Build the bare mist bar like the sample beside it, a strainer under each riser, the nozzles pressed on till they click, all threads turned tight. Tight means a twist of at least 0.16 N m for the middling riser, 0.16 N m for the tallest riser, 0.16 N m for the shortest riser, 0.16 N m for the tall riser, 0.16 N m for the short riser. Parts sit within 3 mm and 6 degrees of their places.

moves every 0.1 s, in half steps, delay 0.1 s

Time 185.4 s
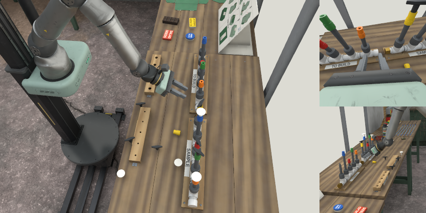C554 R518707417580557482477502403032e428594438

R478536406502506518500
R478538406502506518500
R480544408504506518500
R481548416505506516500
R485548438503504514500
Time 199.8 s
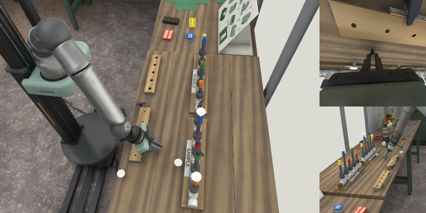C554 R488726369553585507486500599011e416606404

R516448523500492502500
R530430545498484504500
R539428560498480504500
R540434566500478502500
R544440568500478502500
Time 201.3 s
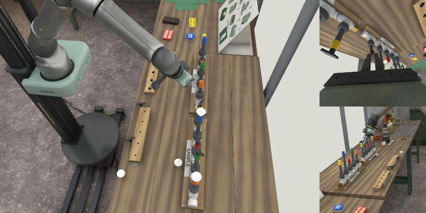C554 R522681420540586531438500578011e425591437

R551458579502478498500
R553462579502478498500
R551470577502480498500
R541488562502484498500
R526504542502490498500
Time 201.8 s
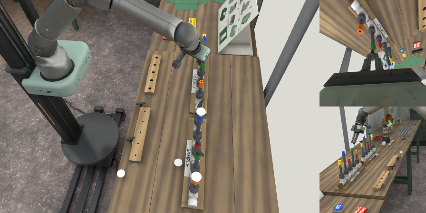C554 R537671442533585540423500564011e434597444

R514508519502494498500
R503504506
R500500500
hold
hold
R500506500500502500500
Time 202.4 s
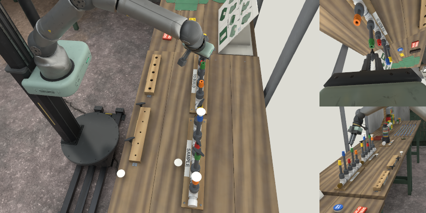C554 R538672445533585542421500562011e435599444

R502512498
R502518498
R500520500
R498518500
R500514500498500500500
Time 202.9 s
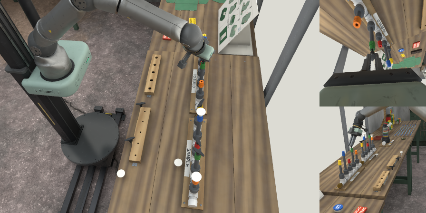C554 R539676445533585542422500562011e436600444

R500508500
R500504500
hold
hold
R500500500500500500513
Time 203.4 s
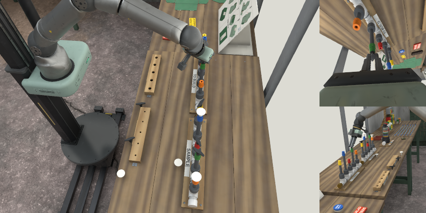C554 R539678445533585541422500562011e436600444

hold
hold
hold
R500498500
R496490498
R493480493
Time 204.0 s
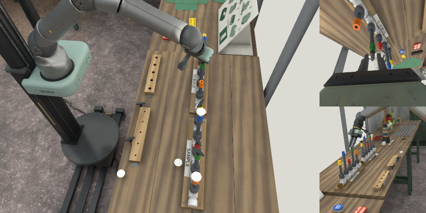C554 R538677445533585541422500562024e436599444

R489468487
R481460482
R450458478
R422466469
R424482455490492495500
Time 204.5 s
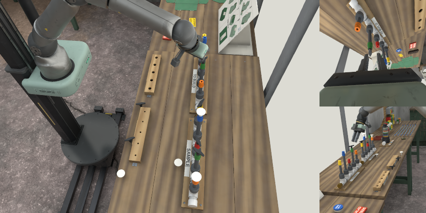C554 R528667439533585541422501562024e426590443

R439504442481482492520
R451516438474478494500
R458520434472476494500
R463524437472476494500
R468528435472476494500
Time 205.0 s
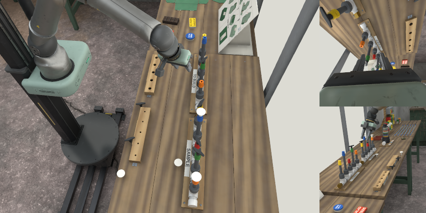C554 R514671423533590528412519543044e418584441

R470528435472474494500
R472530433472474496500e490500481
R476532432472476498500
R478534432472476498500
R480536434472474500500
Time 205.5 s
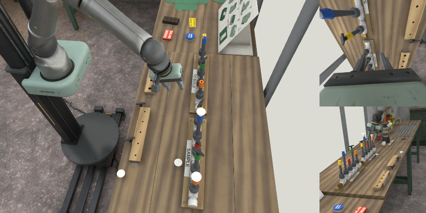C554 R506680404532594511406530514044e416585437

R482536432472474502500
R484538434472474502500
R484538434474474502500
R486538433474474504500
R490540433474474504500
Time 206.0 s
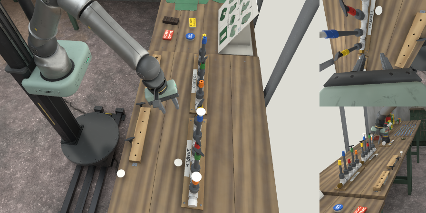C554 R501690386529596494405527482044e419588432

R494542435473474506500
R494542435473474508500
R498542436473474508500
R499544438473476508500
R503546440473476510500
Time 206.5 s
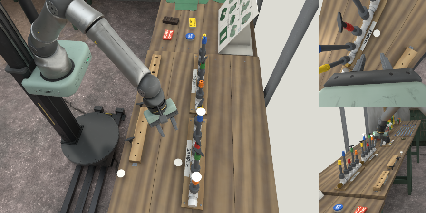C554 R500701370526594479411515456044e423594428

R509548441475476510500
R518556437481482508500
R526562436490490505500
R530556452496496502500
R529540472
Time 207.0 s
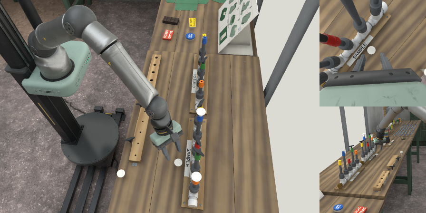C554 R505717352523592468419500441044e434612419

R519520490
R506506497
hold
hold
R504518500
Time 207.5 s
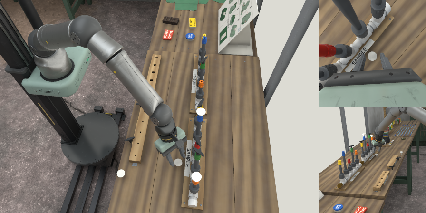C554 R507720350524592467419500441044e436615418

R506534499498498500500
R504532498
R500520500500500500500
R500510502
R500506502
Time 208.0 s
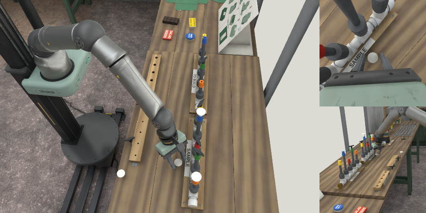C554 R508726350524591467419500441044e438619417

hold
R500502500500500500460
R500502500500500500460
R500500500500500500461
hold
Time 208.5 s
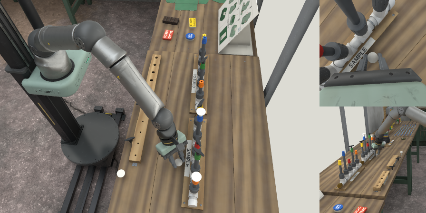C554 R508727350524591467420500441029e438620417

R500498500
R500486500
R496470504
R478448524
R462434547
R466428563
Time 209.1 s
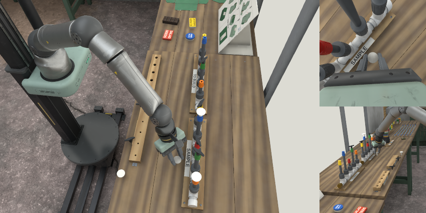C554 R506720352524591467420500441029e436614419

R478432570500502500500
R491434580500504502500
R499436582502504502500
R509440583502504500500
R513444585
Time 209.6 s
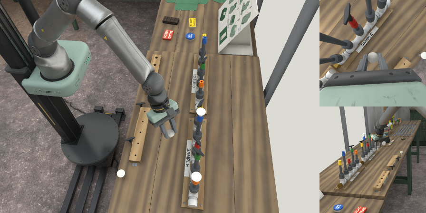C554 R501700375523591467418500442029e428593440

R518446588500502502500
R525448586500504502500
R529452587500504500500e488482549
R533454587
R537456586500502500500
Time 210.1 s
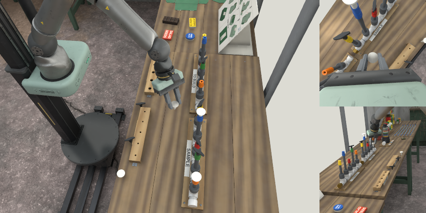C554 R508685399523591466417500445029e424586455

R545462584500504500500
R551470583
R559478579500502500500
R572494569500502500500
R580510553
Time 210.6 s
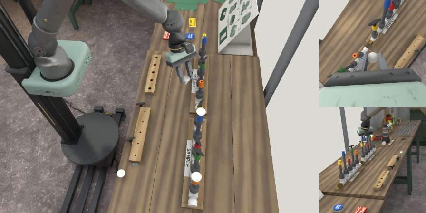C554 R522677421521591465415500447029e430591465

R566524526
R546526504
R522518496
R508506499
hold
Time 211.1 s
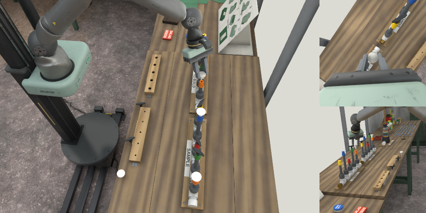C554 R535682426521591465415500447029e439600465

hold
R500508498500502500500
R500514498500504498500
R500518498500504498500
R500518500
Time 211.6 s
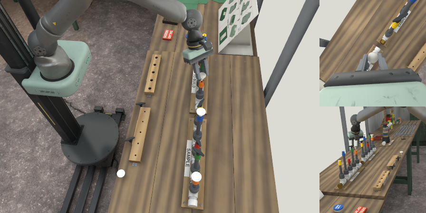C554 R535684425521591465414501449029e440601466

R500518500
R500518500
hold
R500502500
hold
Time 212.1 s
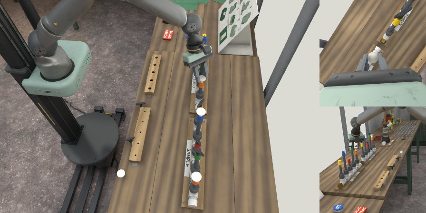C554 R535687425522591465414501449029e440602466

hold
R500502500500500500514
hold
R500500500
hold
R500494502
R498486504
